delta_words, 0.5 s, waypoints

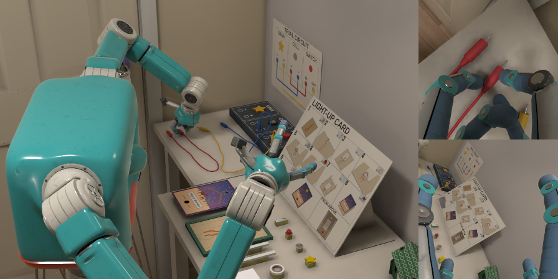R 123 727 1198, 30 11 95, 94 12 -31, 126, tips 0 -73 123, 72 0 123, 0 72 123, -72 0 123. L -110 1134 2059, -23 88 42, -43 -48 77, 0, tips 0 25 123, 17 0 123, 0 17 79, -16 0 123. Base. Camera 1159, -1 50 87, 100 2 0

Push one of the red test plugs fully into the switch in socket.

R right 0 L left 3 down 12 away 8 tipaway 3 tipleft 2t500500500i500500500m500500501r499500500 B499500500
